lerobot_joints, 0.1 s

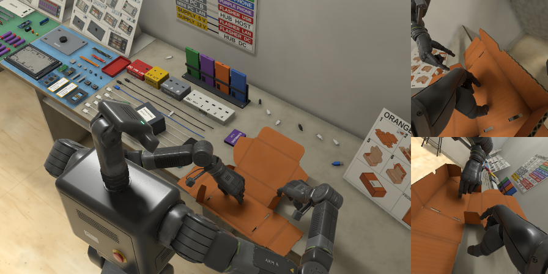R joints 35 52 -40 85 101 -61 -66, 466 -259 852, 9 16 -98, 29 94 18, 51, tips 15 2 125, 15 92 125, 6 44 74, -10 40 66, -21 39 60. L joints 38 13 -57 89 54 -62 -47, 419 -68 797, 24 -3 -97, 8 100 -1, 33, tips 13 -12 124, 15 -77 125, 6 -44 73, -10 -40 65, -22 -39 58. Torso joints 331. Base. Camera -507 -666 2299, 54 41 -73, 58 -81 -3
{"right_j1.pos": 34.9, "right_j2.pos": 52.4, "right_j3.pos": -39.9, "right_j4.pos": 85.4, "right_j5.pos": 100.7, "right_j6.pos": -61.3, "right_j7.pos": -65.7, "right_grip.pos": 53, "right_thumb_x.pos": 15.2, "right_thumb_y.pos": 2.1, "right_thumb_z.pos": 124.7, "right_index_x.pos": 14.8, "right_index_y.pos": 92.3, "right_index_z.pos": 125.3, "right_middle_x.pos": 6.2, "right_middle_y.pos": 43.7, "right_middle_z.pos": 73.9, "right_ring_x.pos": -9.7, "right_ring_y.pos": 40.2, "right_ring_z.pos": 65.8, "right_little_x.pos": -21.0, "right_little_y.pos": 38.7, "right_little_z.pos": 60.0, "left_j1.pos": 37.7, "left_j2.pos": 13.4, "left_j3.pos": -57.4, "left_j4.pos": 88.5, "left_j5.pos": 53.5, "left_j6.pos": -61.8, "left_j7.pos": -46.7, "left_grip.pos": 34, "left_thumb_x.pos": 13.3, "left_thumb_y.pos": -12.2, "left_thumb_z.pos": 123.8, "left_index_x.pos": 14.9, "left_index_y.pos": -76.6, "left_index_z.pos": 124.7, "left_middle_x.pos": 6.2, "left_middle_y.pos": -43.7, "left_middle_z.pos": 72.6, "left_ring_x.pos": -9.5, "left_ring_y.pos": -40.4, "left_ring_z.pos": 64.6, "left_little_x.pos": -21.6, "left_little_y.pos": -39.2, "left_little_z.pos": 58.2, "t1.pos": 331.2, "forward.pos": 0.0, "left.pos": 0.0, "turn_left.pos": 0.0}

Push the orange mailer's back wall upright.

{"right_j1.pos": 34.7, "right_j2.pos": 52.4, "right_j3.pos": -39.2, "right_j4.pos": 82.1, "right_j5.pos": 103.8, "right_j6.pos": -62.7, "right_j7.pos": -59.7, "right_grip.pos": 53, "right_thumb_x.pos": 15.4, "right_thumb_y.pos": 2.7, "right_thumb_z.pos": 124.6, "right_index_x.pos": 14.9, "right_index_y.pos": 91.9, "right_index_z.pos": 125.3, "right_middle_x.pos": 6.3, "right_middle_y.pos": 43.7, "right_middle_z.pos": 73.8, "right_ring_x.pos": -9.7, "right_ring_y.pos": 40.0, "right_ring_z.pos": 65.8, "right_little_x.pos": -20.7, "right_little_y.pos": 38.6, "right_little_z.pos": 60.1, "left_j1.pos": 36.8, "left_j2.pos": 13.5, "left_j3.pos": -57.5, "left_j4.pos": 86.4, "left_j5.pos": 54.9, "left_j6.pos": -60.2, "left_j7.pos": -49.3, "left_grip.pos": 32, "left_thumb_x.pos": 15.1, "left_thumb_y.pos": -15.1, "left_thumb_z.pos": 123.8, "left_index_x.pos": 15.4, "left_index_y.pos": -77.4, "left_index_z.pos": 125.6, "left_middle_x.pos": 6.2, "left_middle_y.pos": -43.7, "left_middle_z.pos": 73.6, "left_ring_x.pos": -9.5, "left_ring_y.pos": -40.4, "left_ring_z.pos": 64.6, "left_little_x.pos": -21.4, "left_little_y.pos": -39.2, "left_little_z.pos": 58.3, "t1.pos": 330.6, "forward.pos": 0.0, "left.pos": 0.1, "turn_left.pos": 0.0}
